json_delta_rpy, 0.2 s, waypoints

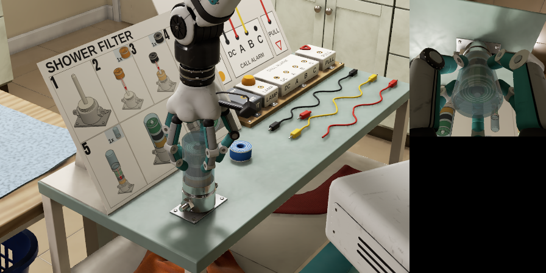R 632 176 110, 0 0 -100, 29 96 0, 53, tips 0 -35 146, 33 -10 146, 20 27 147, -20 28 147, -33 -11 146. Camera -340 563 730, 81 -33 -49, -38 -92 -1

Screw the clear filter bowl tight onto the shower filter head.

{"arm": {"position": {"x": 0.1, "y": -1.5, "z": -0.2}, "rotation": {"roll": -0.1, "pitch": 0.0, "yaw": -26.0}, "grip": 0.24, "thumb": {"thumb_x": 0.0, "thumb_y": 5.2, "thumb_z": -2.0}, "index": {"index_x": -6.2, "index_y": 1.2, "index_z": -2.2}, "middle": {"middle_x": -6.6, "middle_y": -6.9, "middle_z": -3.1}, "ring": {"ring_x": 5.4, "ring_y": -9.3, "ring_z": -3.3}, "little": {"little_x": 9.3, "little_y": 2.5, "little_z": -3.1}}}
